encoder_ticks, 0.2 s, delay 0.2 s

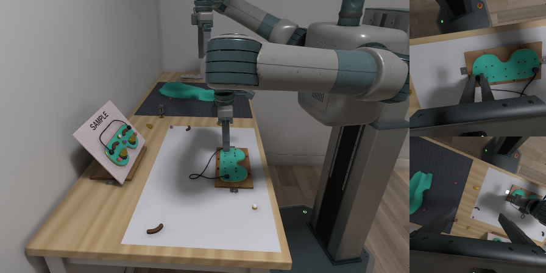R joints 120 48 -92 119 -62 98 -108, 468 -233 295, 0 0 -100, 0 100 0, 128. L joints 100 14 -108 121 -86 72 -87, 421 -1 31, -6 2 -100, 20 98 1, 15. Torso joints 620. Base. Camera 621 823 516, -13 -88 -47, -99 15 0
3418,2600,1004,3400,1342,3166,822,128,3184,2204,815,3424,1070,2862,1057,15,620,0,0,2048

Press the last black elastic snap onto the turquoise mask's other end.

3420,2600,1005,3401,1344,3167,823,128,3186,2204,817,3426,1071,2863,1059,30,620,0,0,2048
